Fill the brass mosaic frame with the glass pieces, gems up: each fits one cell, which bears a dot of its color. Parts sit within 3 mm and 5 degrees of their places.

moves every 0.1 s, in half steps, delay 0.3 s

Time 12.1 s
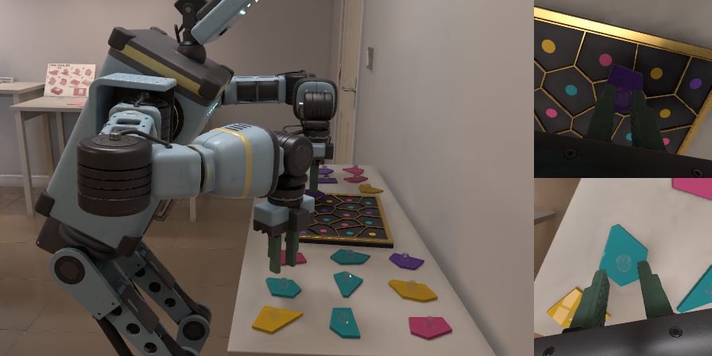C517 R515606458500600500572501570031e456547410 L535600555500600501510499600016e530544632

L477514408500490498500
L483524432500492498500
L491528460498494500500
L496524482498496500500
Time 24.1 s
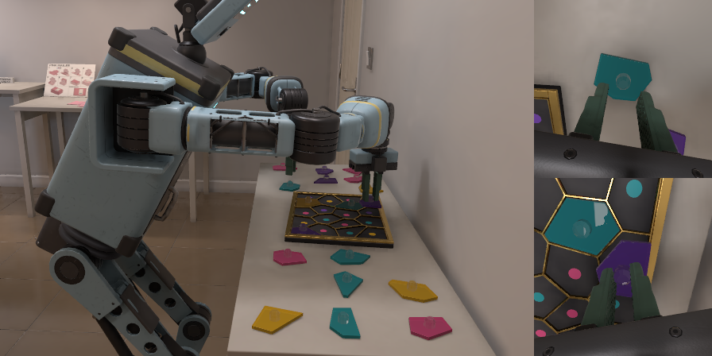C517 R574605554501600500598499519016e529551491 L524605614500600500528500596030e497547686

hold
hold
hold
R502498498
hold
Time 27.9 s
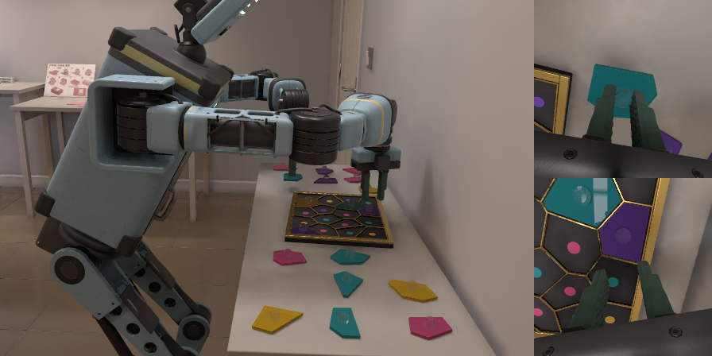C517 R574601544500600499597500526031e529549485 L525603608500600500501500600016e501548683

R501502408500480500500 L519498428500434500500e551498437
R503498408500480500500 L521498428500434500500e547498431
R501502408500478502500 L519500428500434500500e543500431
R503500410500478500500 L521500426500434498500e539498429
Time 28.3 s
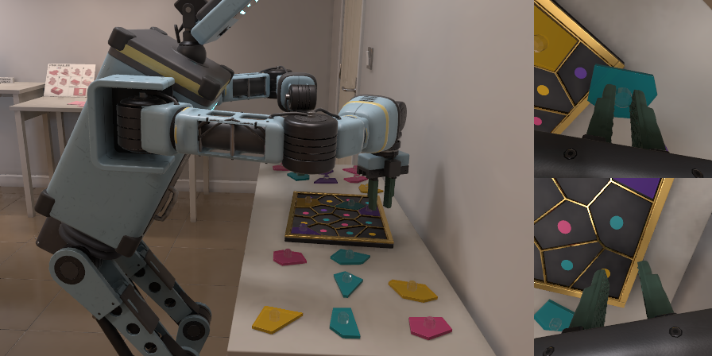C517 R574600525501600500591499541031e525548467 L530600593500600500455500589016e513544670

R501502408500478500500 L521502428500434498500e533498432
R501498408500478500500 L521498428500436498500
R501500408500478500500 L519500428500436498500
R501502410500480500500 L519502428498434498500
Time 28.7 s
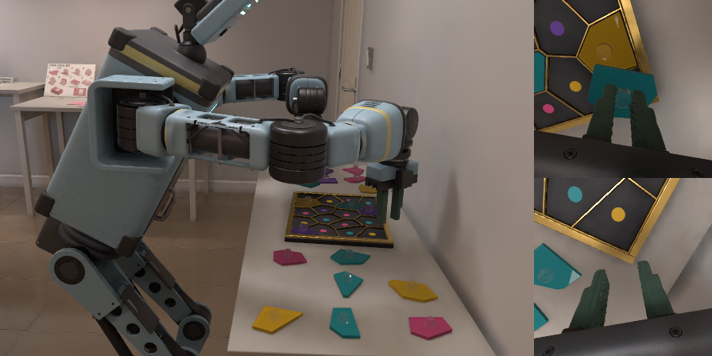C517 R574600507501600500584500554031e519548453 L533600579499600501422499563016e523544656

R503502408500480500500 L521500428498434498500
R503500408500478500500 L521500428500434500500
R503502408498478500500 L519502428500434500500
R503504410498478500500e472494470 L519508428500436498500
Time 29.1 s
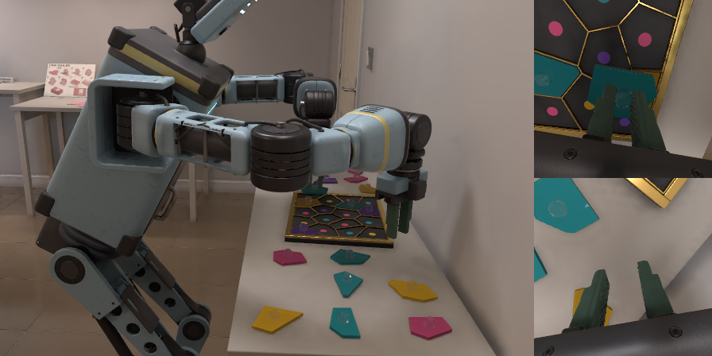C517 R575600487501600500575499566031e512548442 L537600564500600500402500519016e528544640

R501512420500478500500 L519516438500438498500e505502438
R501520436500480500500 L513524454500440498500
R501526460500484500500 L508524472498448498500
R502524482500488500500 L504522486498464500500
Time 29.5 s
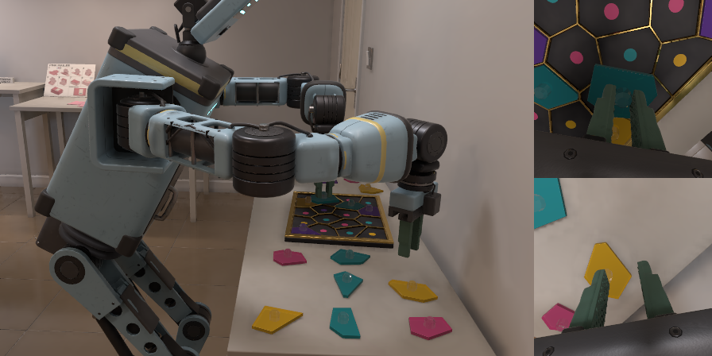C517 R575601465500600500561500579031e505548434 L542601546499600501406500466016e531545625

R502516494 L502514496500480500500
L500506500500492500500
R498502500
hold
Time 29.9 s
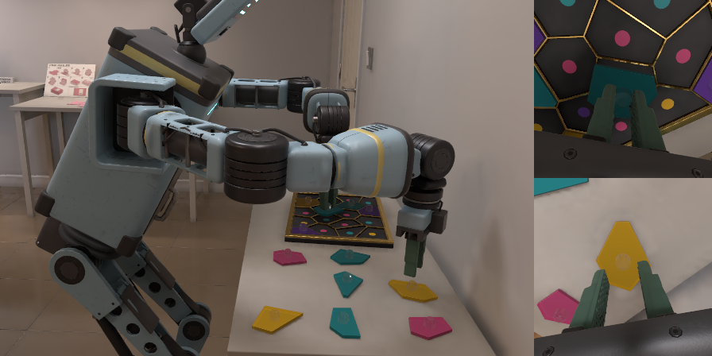C517 R575606458500600501552499585031e503549431 L544606541499600500423500437016e531547617

hold
R500512500498498500500 L498510498
R500524502 L496520498498502498500
R500530502 L496520498
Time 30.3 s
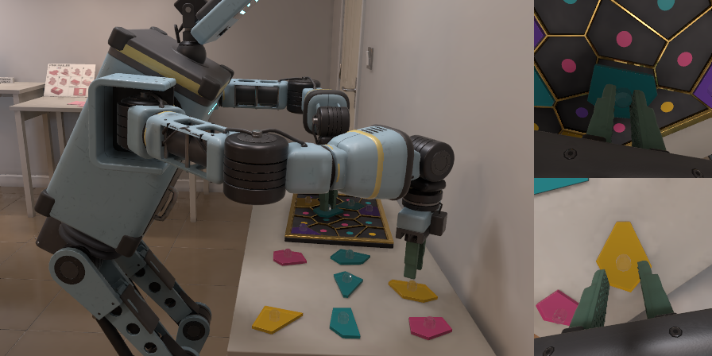C517 R575606458500600501552499585031e502550431 L544606541500600500424500435016e531547617

R502528500 L498514500
R500522500 L500512500
R500516500 L500510500
L500506500
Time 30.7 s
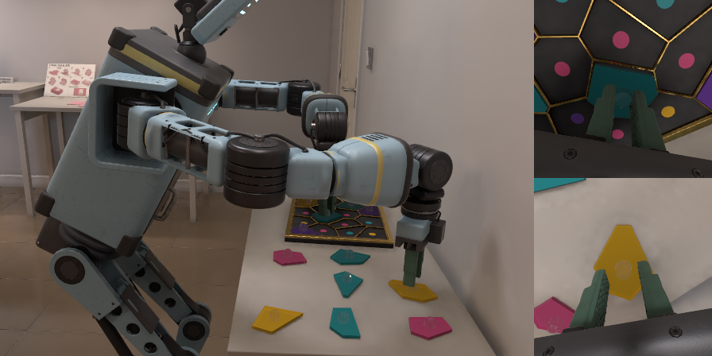C517 R575611458500600500551500586031e503551432 L543610541500600499423500436016e531549618

hold
hold
R500500500500500500469 L500502500500500500514
R500502500 L500500500
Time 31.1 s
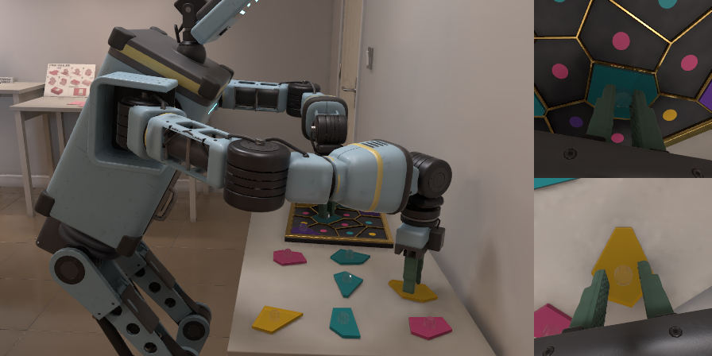C517 R575614458500600500551500586031e503553432 L543611541500600499423500436016e531550617

hold
R500500500 L500498500
R500492502 L500492500
R498478504 L502482504500498500500
R496456518500504500500 L506466516500492500500
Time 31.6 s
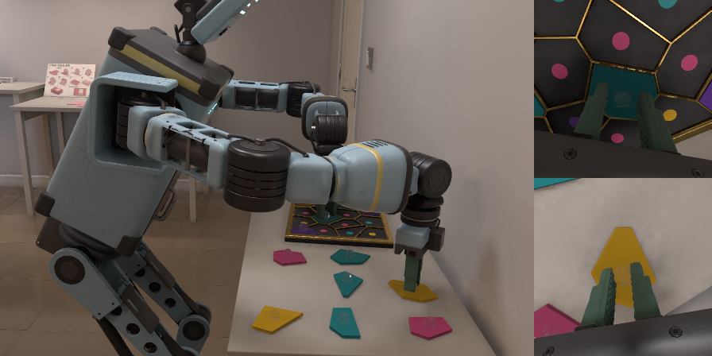C517 R575614458500600500551500586017e503553432 L543611541500600499423500436030e531550617

R491442536500508500500 L512454532500482500500
R485442570500514500500 L521454558500468500500
R478454600500520502500 L529464582500456500500
R474474618500524502500e530486530 L535480597502450500500
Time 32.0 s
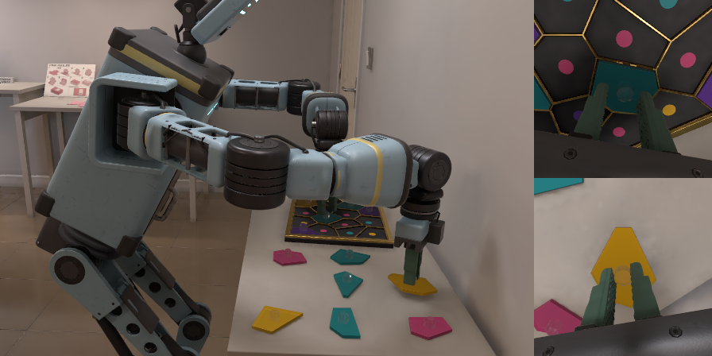C517 R575610459500600500553500585017e503551432 L544607542500600499425500434030e531548619

R472490622500526502500e533490537 L534494601502448500500
R472498622500526502500 L534500601500446500500
R472500622502526500500 L536500601500446500500
R472500624502526500500 L536500601500446500500e473494574
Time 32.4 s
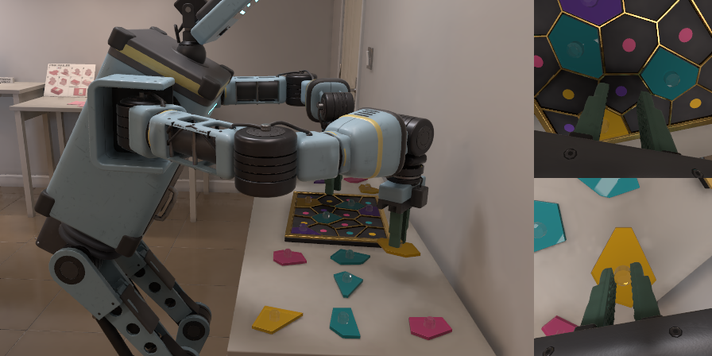C517 R571600479500600499564500577017e507547436 L550599558501600500447500415030e530544633

R472500622500526500500 L536500599500448500500
R474500622500526500500 L536500599500448500500
R474500622500526500500 L536500601500446500500
R474500622502526500500 L534500601500446500500
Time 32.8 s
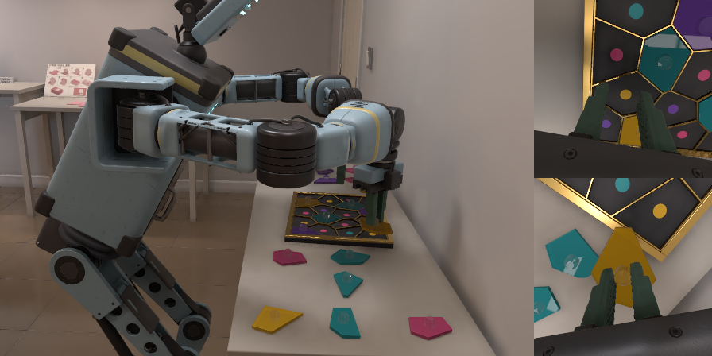C517 R565600505500600500577500564017e515547447 L557600580501600500485500401030e525544650

R472500622502526500500 L534500601502448500500
R472500622500526500500e527494594 L536500599502448500500
R474498622500526500500 L536500599500446500500
R474498622500526500500 L534500601500446500500
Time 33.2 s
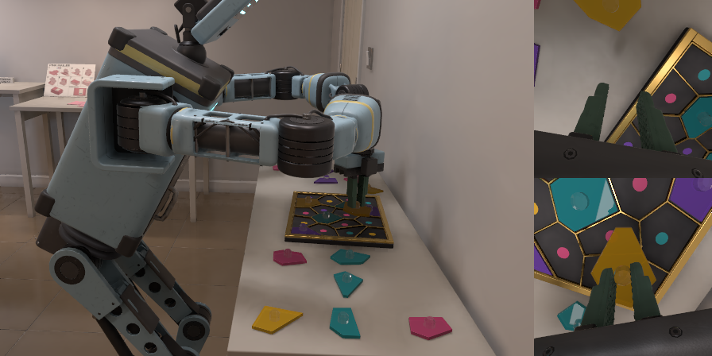C517 R560600531500600500588500548017e524548464 L565599601501600500525500403030e518544663

R474504618500526500500 L535504597500448500500e480498526
R478514600502524500500 L529514578500450500500e488500516
R485526574502522500500 L521526558500454500500
R491530542500518500500 L514528532502464498500
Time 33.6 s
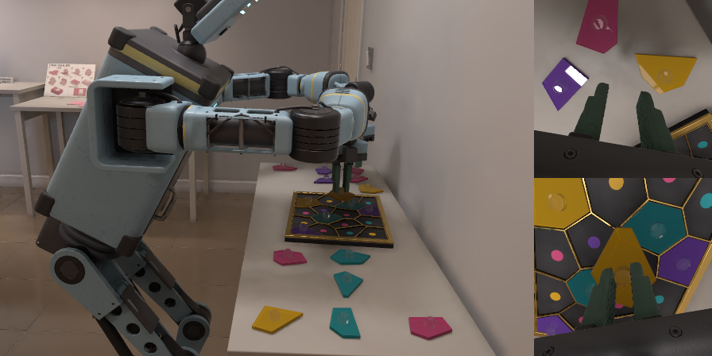C517 R554600558500600499595501530017e529547486 L573599623500600500560500420030e513545671

R496526518500512500500 L506524514502478498500
R498514504 L500514504500490500500
R500504500 L500504500500496500500
hold
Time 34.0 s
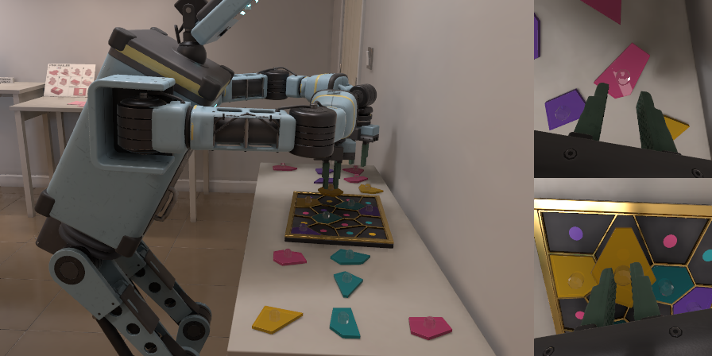C517 R550604575499600499599501514017e529550501 L578604636500600500583500445030e510546674

hold
R502510500500500498500 L500514500500502500500
R504520502 L498528500
R504520502 L498534500
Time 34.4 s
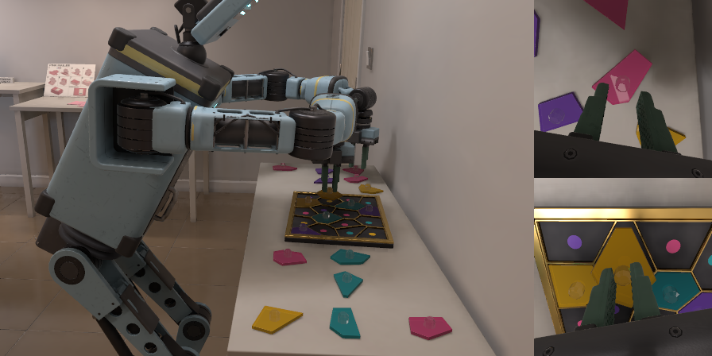C517 R550606575500600500599500512017e528551502 L578606636500600500586500449030e510546674

R502514500 L500530500
R500512500 L500522500
R500512500 L500516500
R500506500
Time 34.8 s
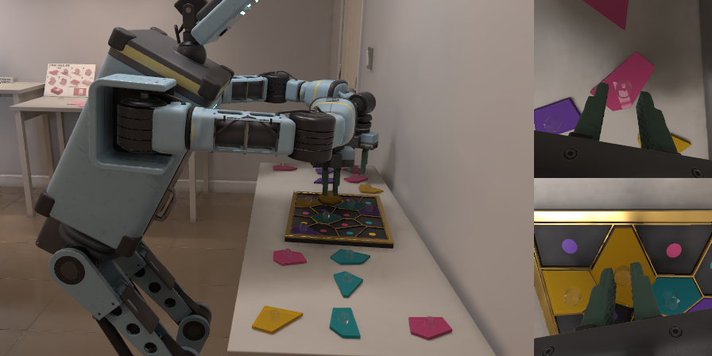C517 R551609575500600500599500511017e528552502 L578610636500600500586500448030e510548674

hold
R500502500498500500500
hold
hold
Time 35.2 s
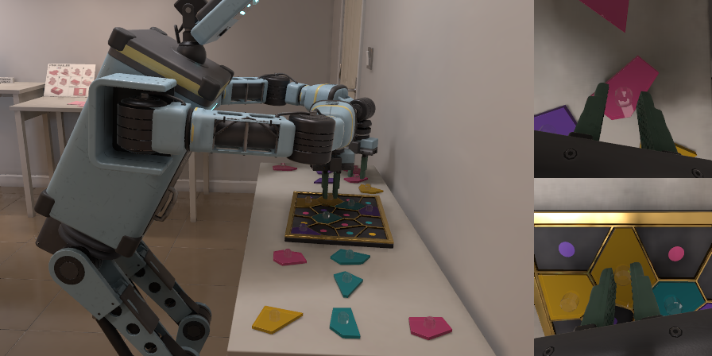C517 R551611575501600500599499512017e528553502 L578614636500600500586500448030e511550674

R500502500500500500514 L500500500500500500469
R500500500 L500502500
hold
R500496498 L500500500
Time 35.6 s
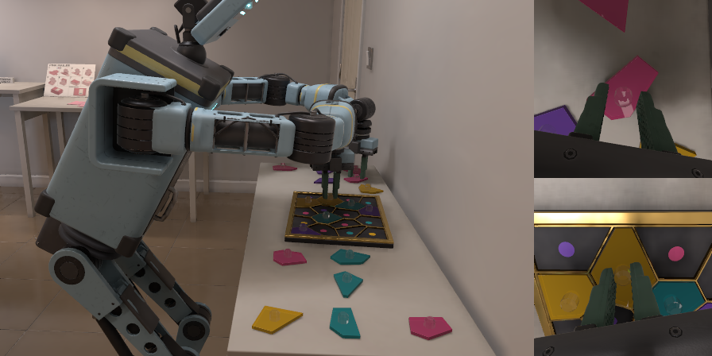C517 R551611575501600499599499512017e528553502 L578614636500600500586500448030e511550674

R500492498 L500494500
R500482496500502500500 L500486498498502500500
R498464482498510500500 L498470490498510500500
R497452462498520500500 L494456480500522500500
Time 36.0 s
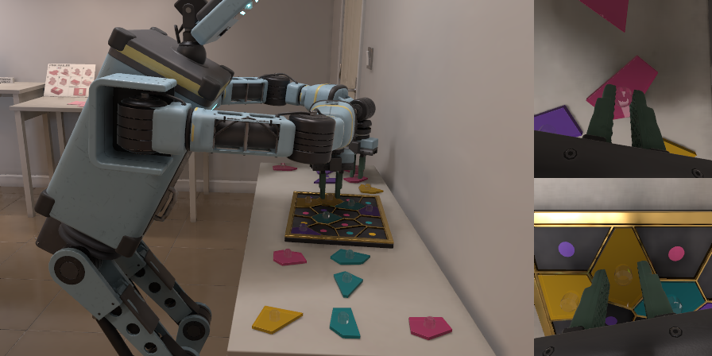C517 R551611575501600499599499512031e528553502 L578614636500600500586500448016e511550674

R495456430498538500500 L491448462502540500500
R494468402498552502500 L489450442500556500500
R492482388496560502500 L485462428500564502500
R492494386496564504500 L481476422500568502500e520484472
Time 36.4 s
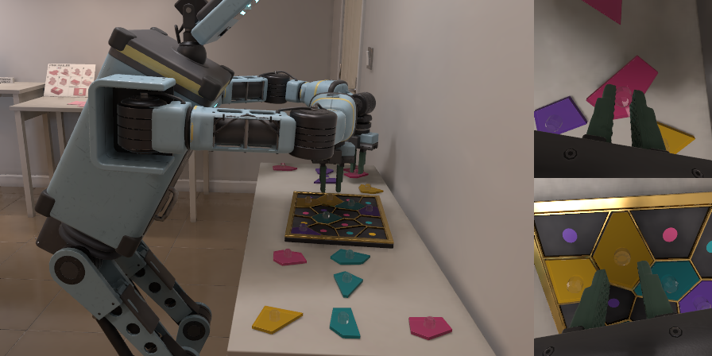C517 R550604571501600499600499504031e529550498 L577608634500600500581500442016e511548674

R490500386496566504500 L481490418500568500500e522488468
R490500386496564504500 L481496416498568500500
R490502384496564504500 L479502416500568500500
R492500386496564504500 L481500418500568500500
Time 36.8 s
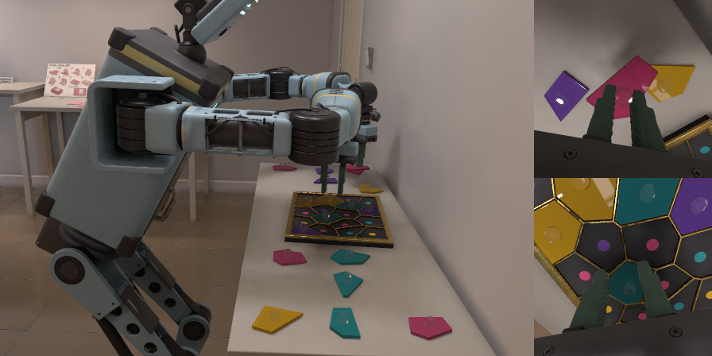C517 R549600552500600497595499468031e528548477 L575600622500600500553500415016e514544669

R490500386496564506500 L481500418500568500500
R490500388496564506500 L481500418498568500500
R490500388498564504500 L481498418498568500500
R492500388498564504500e435494417 L479498416500568500500
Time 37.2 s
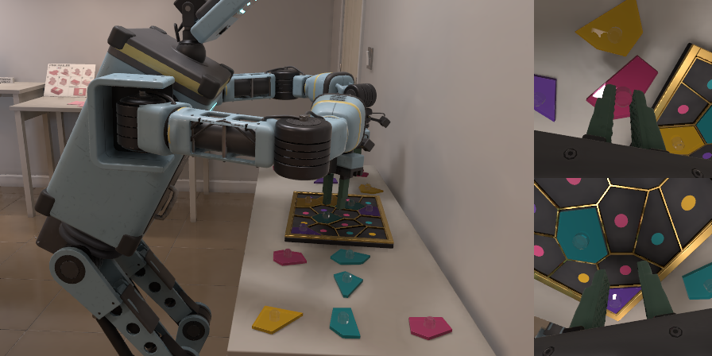C517 R547600524495600496565500424031e520548455 L570599602500600500498500400016e520544661

R492498388498566504500e433492425 L479498416500568500500e525494440
R492498390500564506500e429496431 L481500418500568500500e521492440
R492500388500564504500e427498439 L483498418500568500500
R494500388500564504500e423498443 L481500418500568500500
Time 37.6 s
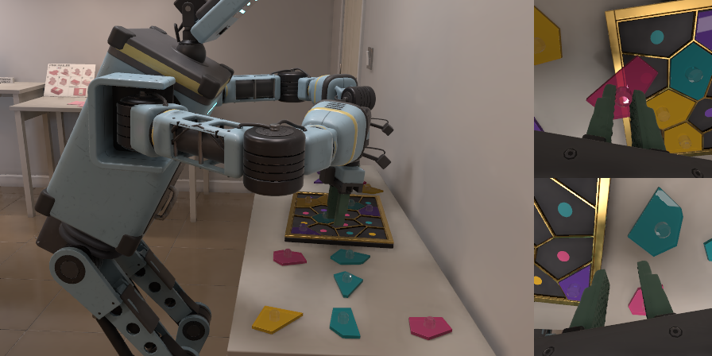C517 R544600500490600498522500402031e508548437 L566599584500600499449500414016e525545650

R494500390500564504500 L479500418500568500500
R494500390500564504500 L481498418498568500500
R494502390502564504500 L481500418498568500500
R494500388502564504500 L481500416500568500500
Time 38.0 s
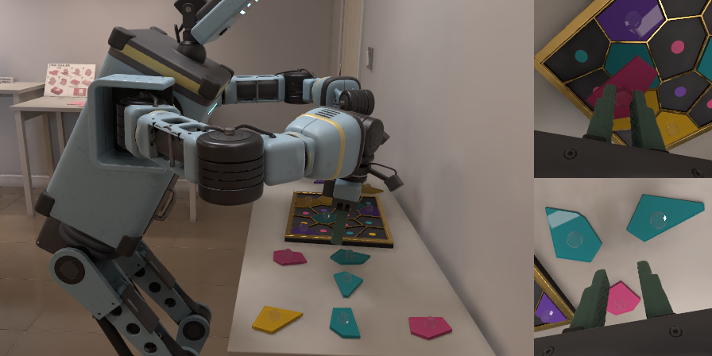C517 R542599476488599504474500403031e491547423 L561599566500600500414500450016e529544637

R494500388502564504500 L481504416500568500500
R496502392502562504500 L481508422500568500500
R497512410504560502500 L485518438500566498500
R499522434502556500500 L491526456500560498500
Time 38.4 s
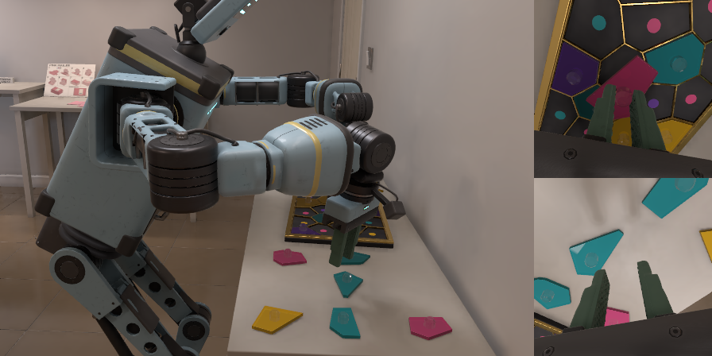C517 R541599452488599511432500427031e477547415 L557599548499600499400499498016e531544622

R499526462502542500500 L494526476498546500500
R500524484500528502500 L498520490498530500500
R500514496500514502500 L500512498500514500500
R502504500
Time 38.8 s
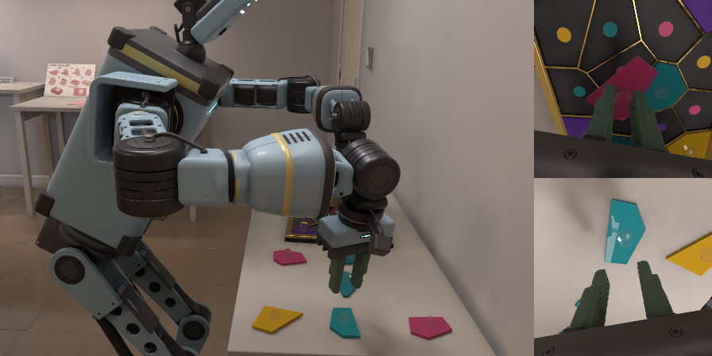C517 R539602432493598518407500464031e467548412 L554603535500600500411500545016e531546609

hold
R500500500
R500502500 L500502500
R498516500500498498500 L500512502
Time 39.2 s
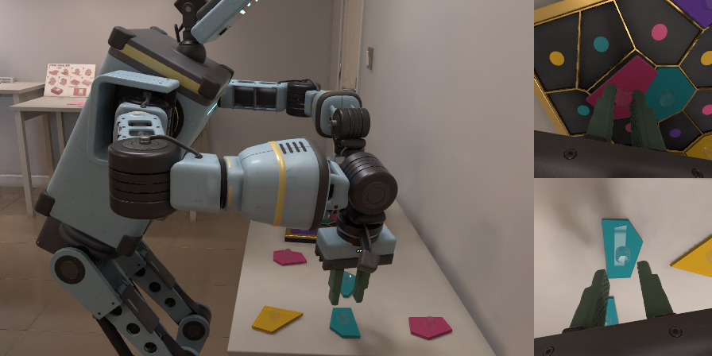C517 R539605430495598519403500477031e466548411 L554606533500600499418500557016e531548607

R498530500 L502522502500500502500
R498534500 L502520502
R500530500 L500516500
R500522500 L500512500
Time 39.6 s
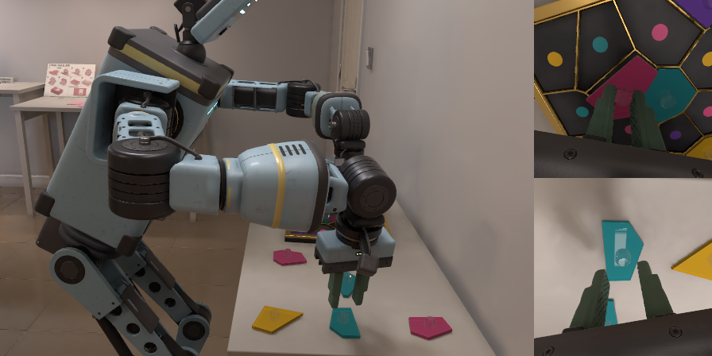C517 R539607430495598519403500476031e466548411 L554607533500600499418500557016e531548607

R498514500 L500510500
R500506500
hold
hold
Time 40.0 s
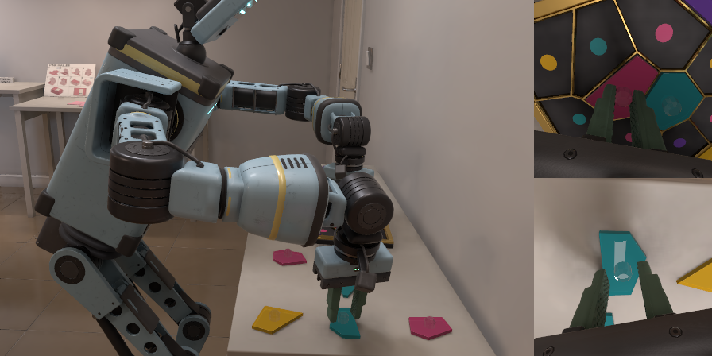C517 R539613430495598519403500475031e466550411 L554611533499600499418499557016e531551607

R500502500500500500469 L500502500500500500514
L500500500
R500502500
R500500500 L500498500
R500490502 L500492500
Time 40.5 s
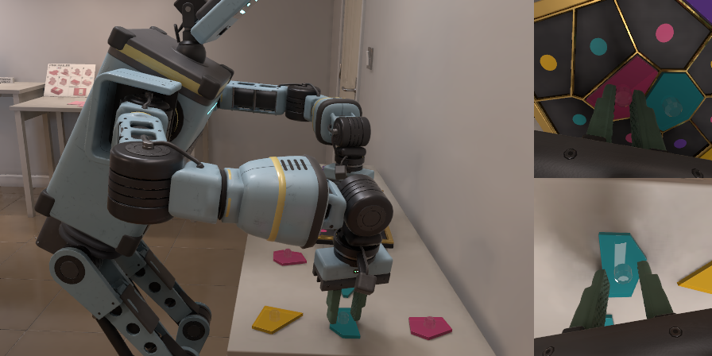C517 R539614430496598519403500475027e466550411 L554611533499600499418500557019e531551607

R500478504 L500486502
R506458518 L500472512
R509442538 L500460524
R519442570500502500500e528486506 L499456546
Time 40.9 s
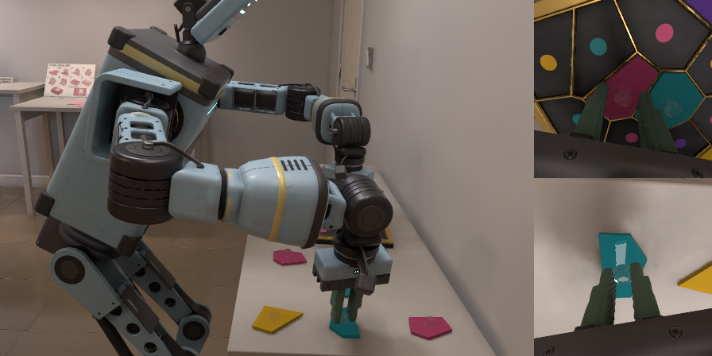C517 R539614430496598519403500475017e466550411 L554611533499600499418500557030e531550607

R524456600500504502500e544488513 L499462566500498500500
R528474616e558494519 L499476578
R530490622500502502500 L501488582
R532500623500504500500 L499498586
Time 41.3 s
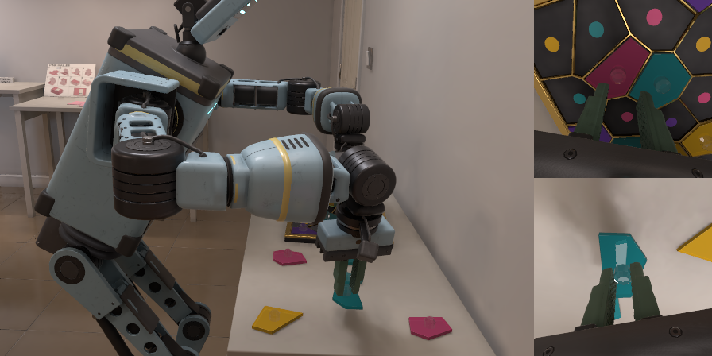C517 R541603438496598519403501476017e468548412 L554603539499600499418500557030e531547613

R532500623502504500500 L499500586502498500500
R530500620 L499502586
R530500620500502500500e579498551 L499500586e479494576
R530500622500504500500e579496559 L499500586500498500500e475492576
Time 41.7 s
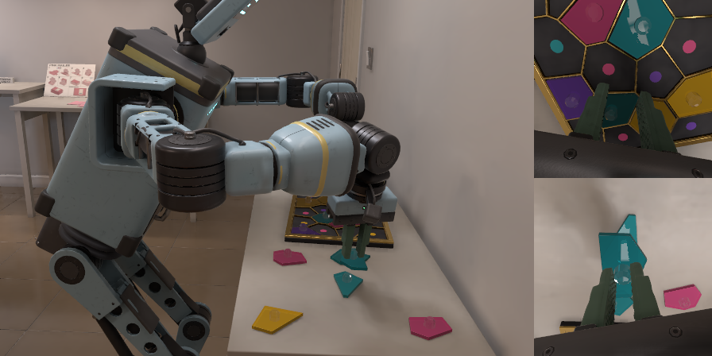C517 R548600464496598519402500479017e483548418 L554599556500600499417500556030e531545631

R532498623500504500500e577498567 L499500584
R530500620500504500500e575502575 L501500584
R530500620e571500581 L501500584
R530500620502502500500e565500585 L499500586500498502500
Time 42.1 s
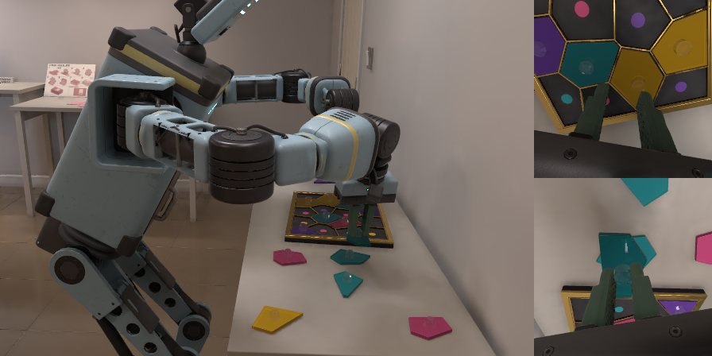C517 R555600490496598519402500481017e500548429 L553599575500600499416500555030e526544647

R532500621502504500500e561500593 L499500586
R532498623500504498500 L501498584502498500500
R532498623500504498500 L501500584
R532500621 L499500586
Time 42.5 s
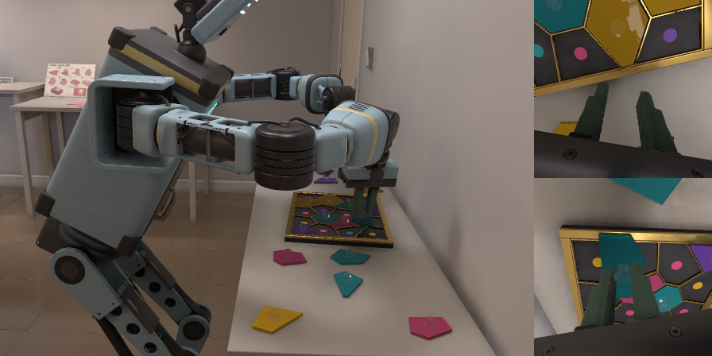C517 R562600516496598519401499483017e515548446 L553600593500600499416500554030e519544662

R532500621500502498500 L499500586500498500500
R532500623500504498500 L499504584
R532502619 L499510582
R526512598500504500500 L499518566
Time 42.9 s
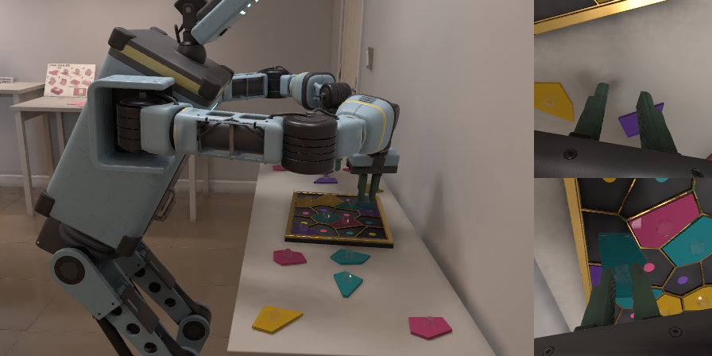C517 R569600542497598519401499486017e526548469 L554599611500600500415500553030e509545675

R521524574 L499524546502498500500e476502520
R513528542502502498500 L500526524
R508526518 L502520510
R504516502
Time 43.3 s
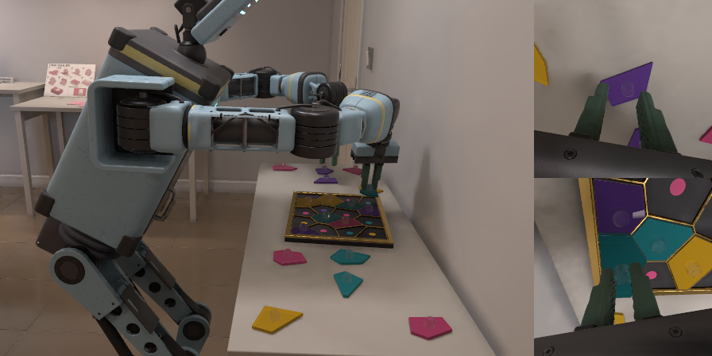C517 R575601567497598519401499488017e529548496 L553601628500600500415500552030e500546684

L500502500
L500500500
hold
R500500500 L500504500
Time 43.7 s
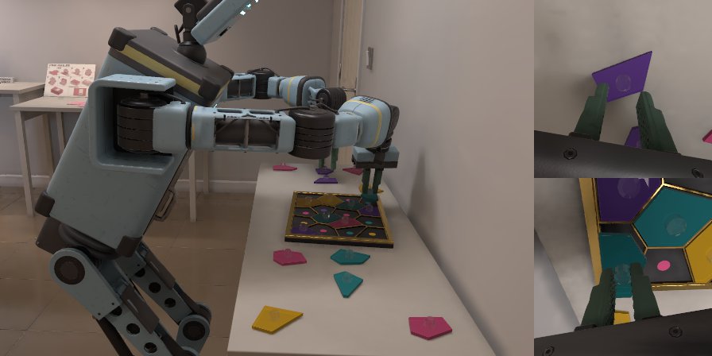C517 R577606573498598520401500489017e528551504 L553606632500600501414500552030e498547685

R498508498498500500500 L500516500498500500500
R498516498 L500528500
R498518498498500500500 L500532500
R500514500 L502528500
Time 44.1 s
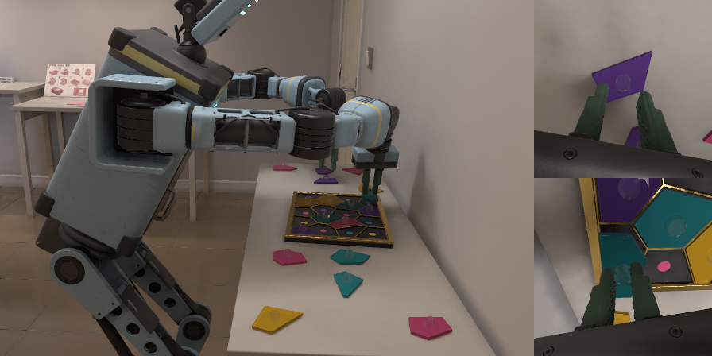C517 R577606573498598520401500489017e528551503 L553606632500600500414500552030e498547685

R500512500 L500522500
R500510500 L500514500
R500506500 L500508500
hold
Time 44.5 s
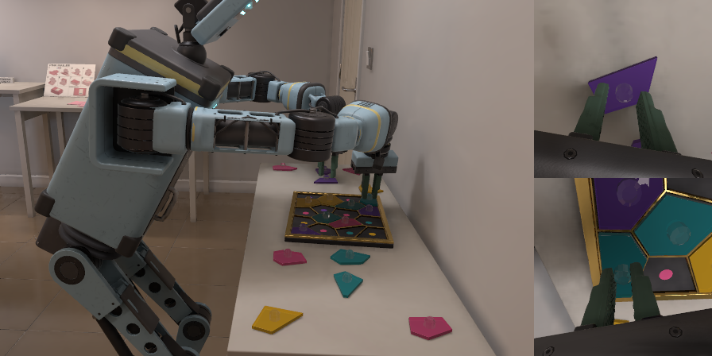C517 R577610573498598518401500489017e528552504 L554613632500600500414500552030e498549685

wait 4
R500498498
hold
hold
R500500498500500500514 L500500500500500500469
L500502500
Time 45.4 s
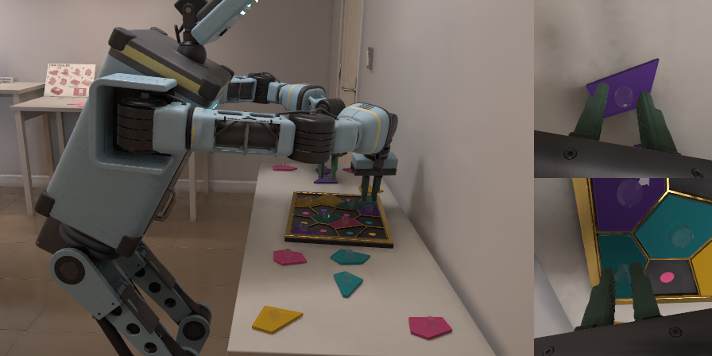C517 R577611573498598519401500489017e528553504 L554614632500600500414500552030e498550685

R500500498
R500498500
R500492500 L500498500
R498486498 L498492498500498500500
R492472490498500500500 L498480496500490500500
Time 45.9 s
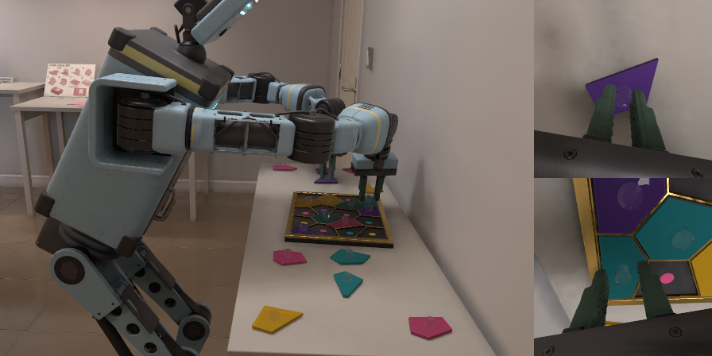C517 R577611572498598519401500489031e528553503 L554614632500600500414500552016e498550685

R484460480498498500500 L498470492500478500500
R473456462498494500500 L496464486500460500500
R461462445496492500500 L492460476500444500500
R453476433496492500500 L488464470500434500500e510482492
